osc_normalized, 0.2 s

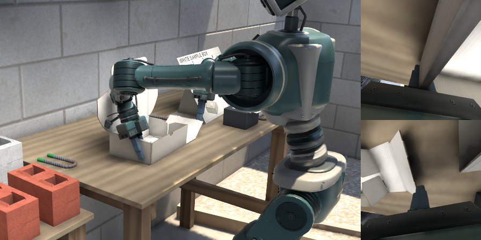R 458 -273 839, -1 26 -96, 5 -96 -26, 0. L 442 131 810, -41 -1 -91, 4 -100 -1, 9. Base. Camera -424 1324 1398, 50 -82 -30, -85 -53 4

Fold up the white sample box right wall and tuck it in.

[-0.006, 0.099, 0.046, 0.198, 0.013, 0.011, 1.00, 0.000, 0.000, 0.000, 0.000, 0.000, 0.000, 0.88, 0.000, 0.000, 0.000]
